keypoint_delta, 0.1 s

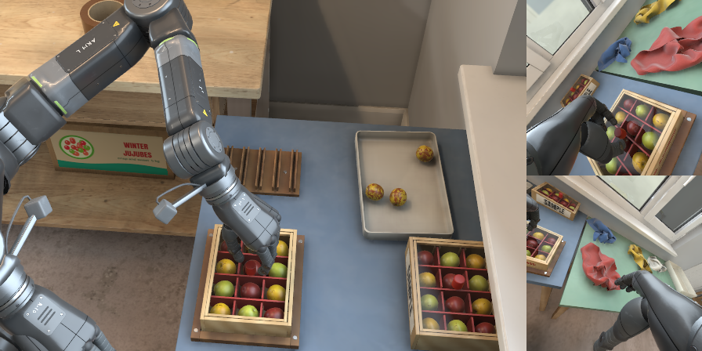R -234 847 421, 0 100 0, 90 0 -45, 96, tips 15 -12 123, 21 106 124, 4 106 125, -13 107 122, -28 104 102. L -16 956 643, 2 100 0, -84 1 54, 16, tips 15 -25 124, 15 -69 125, 7 -43 73, -10 -41 64, -22 -40 57. Camera 1034, 0 76 66, 100 0 0

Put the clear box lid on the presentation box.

R500500500 L495474501496501503504501498t500500500i500501500m500500502r500500500l500500501
